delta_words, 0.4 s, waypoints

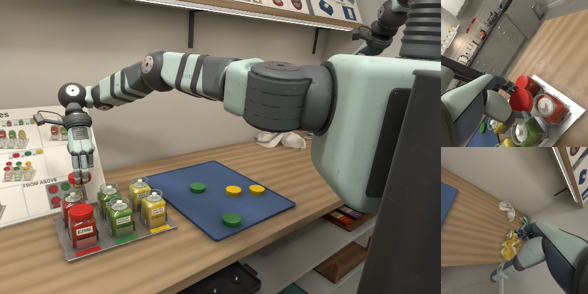R 398 89 908, 0 100 0, -4 0 100, 81, tips 13 -10 103, 18 89 104, 3 90 105, -11 90 102. L -322 340 693, 1 100 -1, -51 2 86, 45, tips 13 -11 104, 20 -68 105, 5 -68 105, -8 -36 47. Base. Camera 485, 2 33 94, 100 -7 0

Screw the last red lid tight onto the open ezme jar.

R near 1 tipaway 0 L left 10 down 14 near 3 tipaway 4 tipleft 3 close 15t501483497i499510499m500509498r500500500 B500500500
